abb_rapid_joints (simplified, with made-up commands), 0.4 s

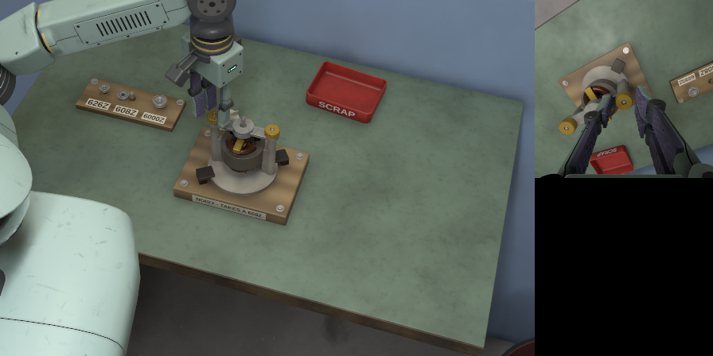R joints -27 107 70 101 69 106 140, 640 -206 159, 0 0 -100, 63 77 0, 32. Torso joints 609. Base. Camera -308 -344 1166, 63 3 -78, 8 -100 3
MoveAbsJ [-27.1,107.2,70.0,100.5,68.8,105.5,140.0], v10, fine, tool0;
g_MoveTo 31.8;
Set_torso [609.4];
Set_base [0.0,0.0,0.0];

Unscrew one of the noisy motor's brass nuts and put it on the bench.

MoveAbsJ [-26.5,105.4,68.7,100.6,70.1,107.2,164.8], v20, fine, tool0;
Set_base [-0.2,0.1,0.0];
